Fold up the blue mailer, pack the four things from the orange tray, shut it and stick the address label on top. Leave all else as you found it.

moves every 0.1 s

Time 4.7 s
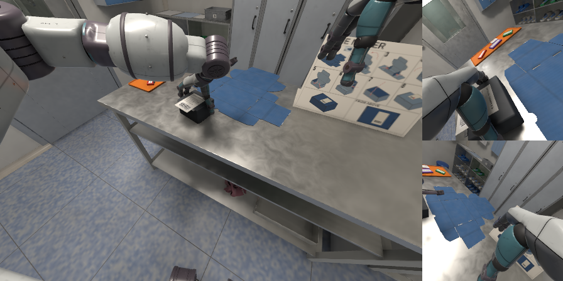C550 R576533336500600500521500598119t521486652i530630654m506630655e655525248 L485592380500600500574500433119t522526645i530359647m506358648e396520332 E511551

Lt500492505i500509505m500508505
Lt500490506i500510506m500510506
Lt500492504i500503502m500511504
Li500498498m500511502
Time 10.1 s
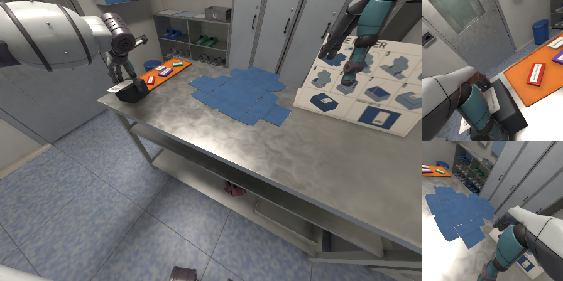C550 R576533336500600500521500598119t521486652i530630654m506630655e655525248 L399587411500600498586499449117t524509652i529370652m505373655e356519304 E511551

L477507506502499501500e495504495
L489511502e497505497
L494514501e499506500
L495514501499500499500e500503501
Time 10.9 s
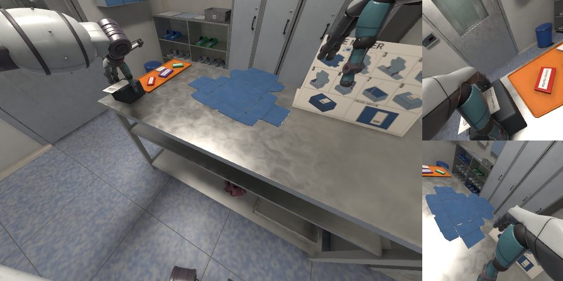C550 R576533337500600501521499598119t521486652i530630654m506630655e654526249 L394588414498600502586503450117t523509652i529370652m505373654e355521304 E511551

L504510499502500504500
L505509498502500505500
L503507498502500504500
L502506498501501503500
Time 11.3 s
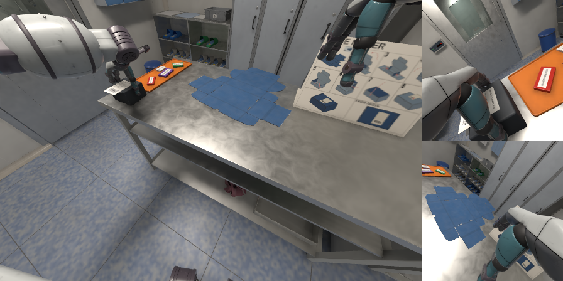C550 R576533336500600500521500598119t521486652i530630654m506630655e655525248 L396590413488599507586514451117t522509652i529370652m505373654e356521305 E511551

L502505499501501502500
L502504499500500501500
L502505499500500501500
hold
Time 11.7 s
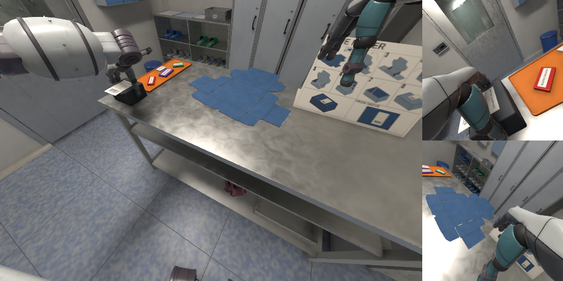C550 R576533336500600500521500598119t521486652i530630654m506630655e655525248 L397590413486599509586517451117t522508652i529370652m505372654e357521305 E511551

L502505499501501502500
Lt502467502i500524505
hold
L501495500500500500500
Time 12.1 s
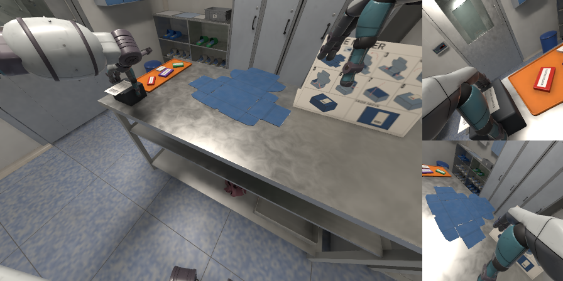C550 R576533336500600500521500598119t521486652i530630654m506630655e655526248 L397590413486599509586517451117t522507653i529368652m505371654e357521305 E511551

hold
hold
hold
hold
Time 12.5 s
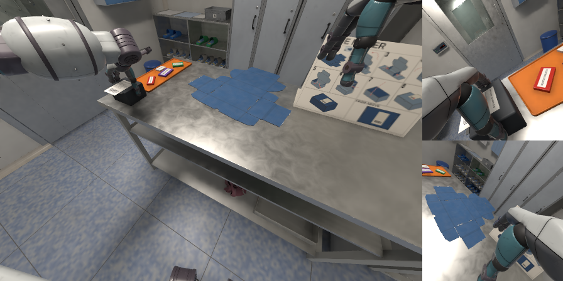C550 R576533336500600500521500598119t521486652i530630654m506630655e655525248 L397590412486599509586516451117t523507653i529368652m505371654e357521305 E511551

L501493499500500500500
hold
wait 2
L501493498500500500500
hold
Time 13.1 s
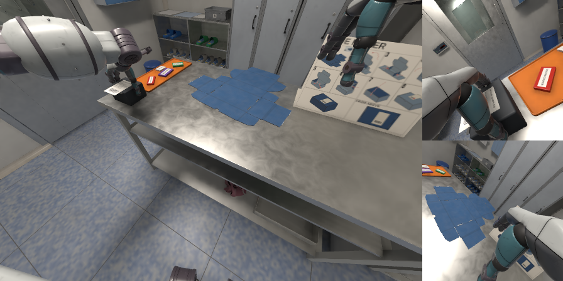C550 R576533336500600500521500598119t521486652i530630654m506630655e655525247 L397590412486599508586516451117t523507653i530368652m506371654e357521305 E511551

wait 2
L501498499t500473503i499522505m500514501
Lt500489502i500509503m500506501
Lt501500500i501500500m501500500
Li500500499m500499500
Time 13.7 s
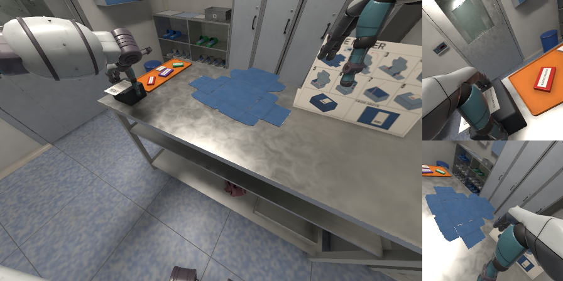C550 R576533336500600500521500598119t521486652i530630654m506630655e655525248 L397590412486599508586516451119t523509652i530367651m505370655e357522305 E511551

Lt500501500i500500499
L500499499m500499500
Lt500502500i500498499m500498499
Lt499506499i500493496m500495497
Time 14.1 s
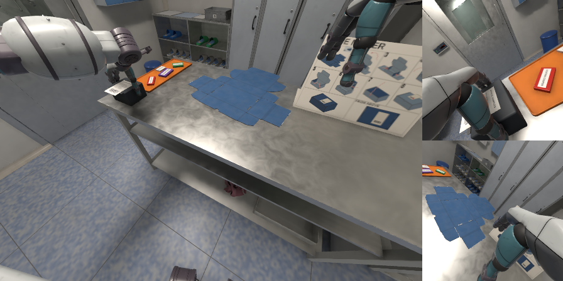C550 R576533336500600500521500598119t521486652i530630654m506630655e655525248 L397589412486599508586516451119t524510652i530366650m506368654e357521305 E511551

Lt498512495i500488492m500491494
Lt498514493i500487491m500490493
Lt499512493
Lt499505496m500497498
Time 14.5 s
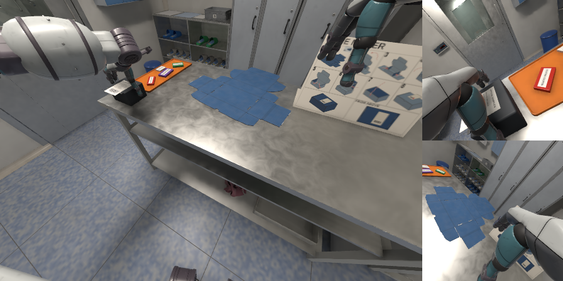C550 R576533336500600500521500598119t521486652i530630654m506630655e655525248 L397589412486599508586516451119t522525646i530352641m505358647e357521305 E511551

Lt502501498i500500501
Lt501499500i500502502
Lt499500500
Lt501500501i500503502
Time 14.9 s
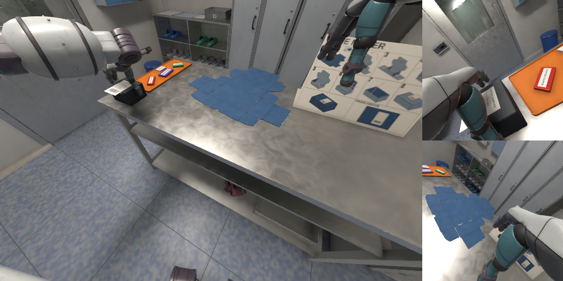C550 R576533336500600500521500598119t521486652i530630654m506630655e655525248 L397589412486599508586516451119t522526645i530353642m505357647e357522305 E511551

Lt501500500i500503502
Li500503502
Li500503502
Li500503502
Li500502502
Lt499500500
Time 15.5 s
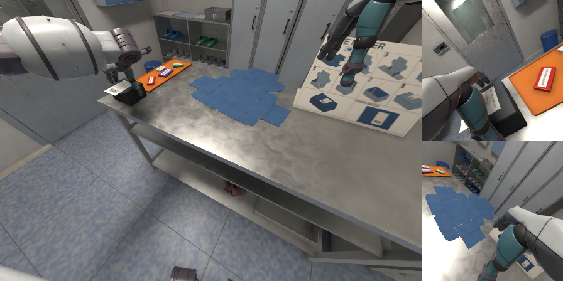C550 R576533336500600500521500598119t521486652i530630654m506630655e655525248 L397589412486599508586516451119t523526645i530358646m505357647e357522305 E511551

Lt498500500
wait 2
L501495500501501501500
L501489500
L501477500501501501500
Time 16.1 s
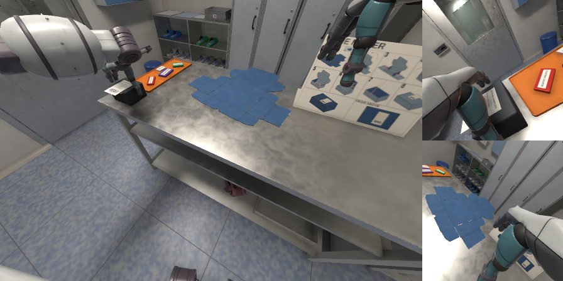C550 R576533336500600500521500598119t521486652i530630654m506630655e655525248 L397587412485598509585517451119t521526645i530358646m505357647e356521305 E511551

L503466499500502501500e497488497
L512463495500510500500e494487491
L522468490500520499500e487491484
Re500499500 L528478486499525500500e484496481
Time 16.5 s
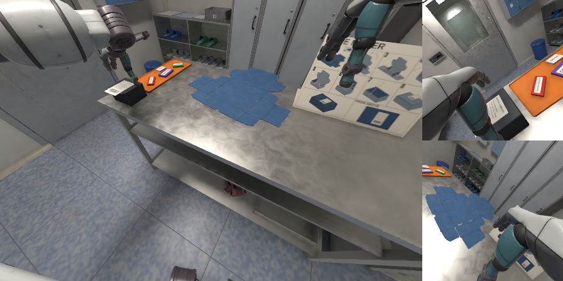C550 R576534336500600500521500598119t521486652i530630654m506630655e655526248 L402574410486598511577518438119t521526645i530358646m505357647e353517301 E511551

L532485486500527500500e485497481
L535495485500527499500
L538499484500527499500
L540502482500527499500
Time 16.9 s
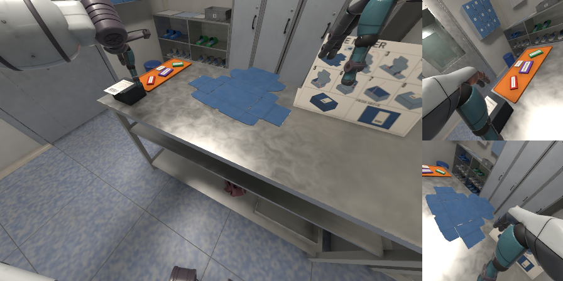C550 R576533336500600500521500598119t521486652i530630654m506630655e655525248 L417569404491598516547518413119t521526645i530358646m505357647e348516294 E511551

L541503482500528499500e491502488
L540504482499528499500
L541504482500528499500
L541505482500527499500
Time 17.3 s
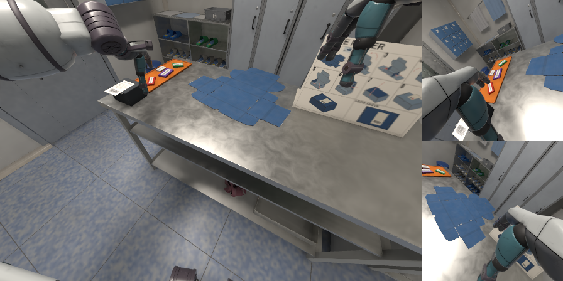C550 R576534336500600500521500598119t521486652i530630654m506630655e655525248 L435571396497598518508518402119t521526645i530358646m505357647e345518291 E511551

L540504483500527499500
L540504483499528499500e499499498
L540504483499527499500e501497501
L528502489500518498500
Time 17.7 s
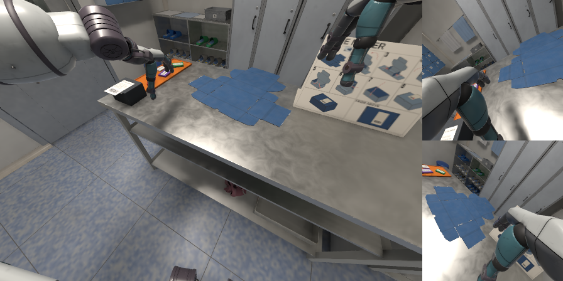C550 R576533336500600500521500598119t521486652i530630654m506630655e655525248 L452572388504599517469517406119t521526645i530358646m505357647e345518290 E511551

L511501496500508498500
hold
hold
hold
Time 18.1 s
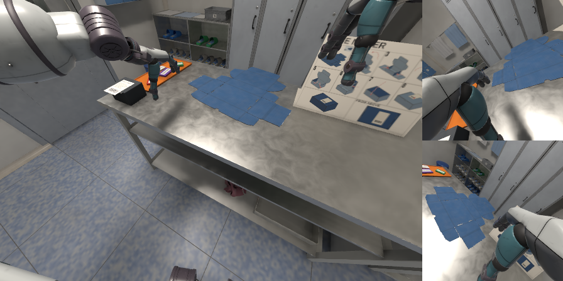C550 R576533336500600500521500598119t521486652i530630654m506630655e655525248 L455572387506598517463518409119t521526645i530358646m506357647e345518290 E511551

hold
hold
Lt500498502i500503502m500502502
Lt500494505i500507505m500505504
Lt501490506i500513507m500509506
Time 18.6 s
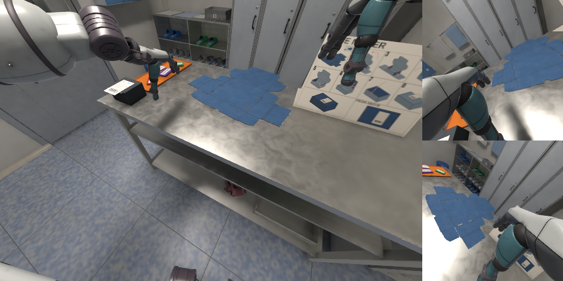C550 R576533336500600500521500598119t521486652i530630654m506630655e655525248 L455572387507598516463518409119t521524647i530361648m506359649e345518290 E511551

Lt500489506m500510506
Lt500493503i500506503m500508504
hold
hold
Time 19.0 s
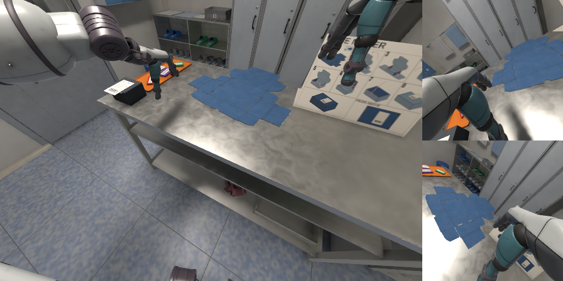C550 R576533336500600500521500598119t521486652i530630654m506630655e655525248 L455572387507598516463518409119t521514652i530370654m506369654e344518290 E511551

hold
R500498500e499502502 L501498500e500503501
R500493499e497504505 L501493500e499513502
R500485499e496500506 L500485500e499517501
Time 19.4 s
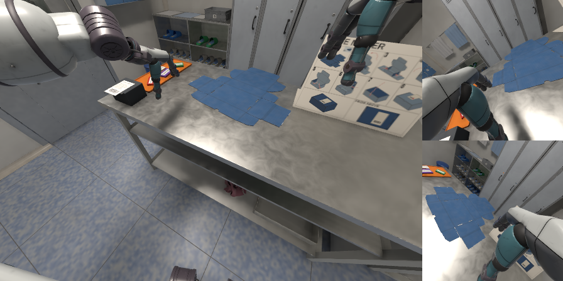C550 R576533336500600500521499598119t521486652i530630654m506630655e654527249 L455572387507598516463518409119t521514652i530371654m506370655e344522291 E511551

R499478500e495494507 L498478500e500516500
R499472500e494488507 L499472500e502511501
R500474500e495485504 L499475500e503505501
R500477500e496484502 L500477500e503501501
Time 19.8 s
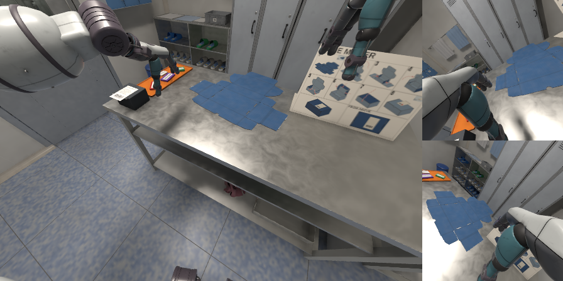C550 R576531339500600501521499598119t521486652i530630654m506630655e653531254 L455570389507598516463518409119t521514652i530371654m506370655e346535293 E511551

R500478500e497484501 L500477500e504500501
R500478500e497483501 L500478500e505502501
R500480501e497484500 L500482500e506504501
R500486501e498487499 L500488500e506506501
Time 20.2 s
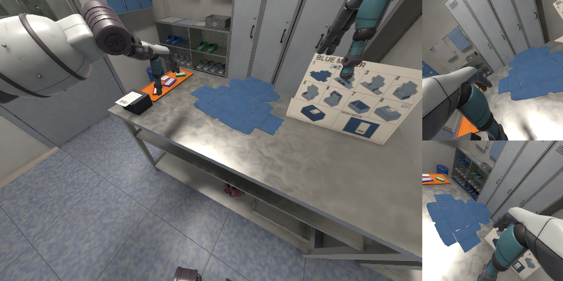C550 R577531341500600500521500598119t521486652i530630654m506630655e652534257 L456570392507598516463518409119t521514652i530371654m506370655e348546296 E511551

Re499495499 Le507514501
hold
R500501501
hold
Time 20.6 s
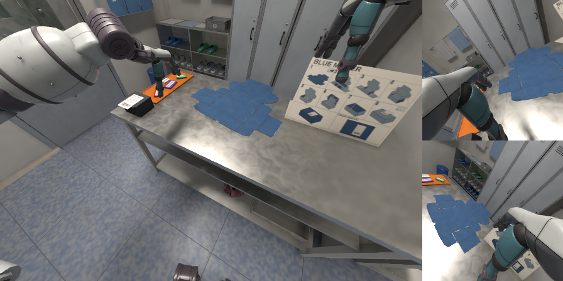C550 R577534342500600500521500598119t521486652i530630654m506630655e652536257 L456573392507598516463518409119t521514652i530371654m506370655e350553296 E511551

hold
hold
B500502498
B501506495
